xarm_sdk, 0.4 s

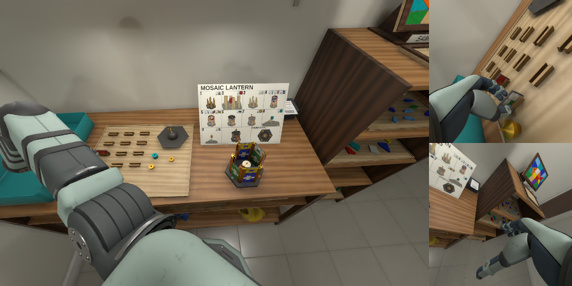R 404 -250 422, 1 0 -100, 100 0 1, 81, tips 13 -10 103, 18 89 104, 3 90 105, -11 90 102. L 127 705 47, -1 0 -100, -82 -57 1, 19, tips 12 -24 104, 20 -55 105, 5 -55 105, -8 -34 55. Base. Head 33 53. Camera 114 42 684, 51 33 -80, 55 -84 0
right.set_servo_cartesian([403.8, -250.5, 422.3, 179.6, 0.1, 90.0])
right.set_gripper_position(850)
right.move_thumb(12.5, -10.3, 103.3)
right.move_index(17.8, 89.0, 104.3)
right.move_middle(3.3, 89.6, 105.3)
right.move_ring(-10.6, 89.9, 102.2)
left.set_servo_cartesian([127.2, 705.4, 47.1, 179.5, 0.4, -55.3])
left.set_gripper_position(199)
left.move_thumb(12.3, -23.6, 104.2)
left.move_index(19.8, -54.9, 105.2)
left.move_middle(5.2, -55.4, 105.3)
left.move_ring(-8.2, -33.8, 55.4)
base.move(0.0, 0.0, 0.0)
head.move(33.1, 52.7)

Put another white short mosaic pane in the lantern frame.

right.set_servo_cartesian([403.9, -250.7, 422.1, 179.6, 0.1, 90.0])
left.set_servo_cartesian([127.5, 703.6, 47.0, 179.5, 0.4, -55.3])
left.move_thumb(12.3, -23.7, 104.2)
left.move_index(19.2, -54.8, 105.7)
left.move_middle(5.1, -55.3, 105.3)
left.move_ring(-8.2, -33.8, 55.5)
